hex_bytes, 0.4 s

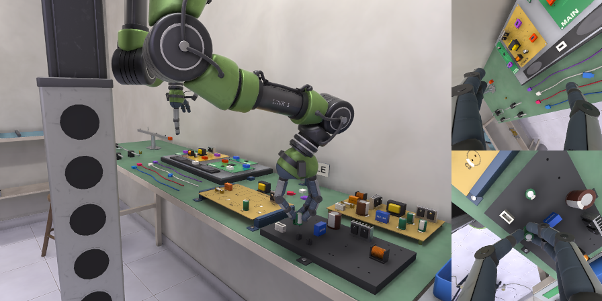R 169 270 640, 8 100 3, 100 -8 1, 5, tips 0 -12 145, 12 8 146, -12 13 147. L -184 119 1264, 9 84 54, -14 55 -83, 126, tips 0 75 145, 12 -74 147, -12 -74 147. Base. Camera 342, 0 19 98, 100 -1 0

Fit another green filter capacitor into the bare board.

9AF6DE7FA8457D7B8FFFF800800800800800800800800800800800800800800800000800800800800800800800800800800800800
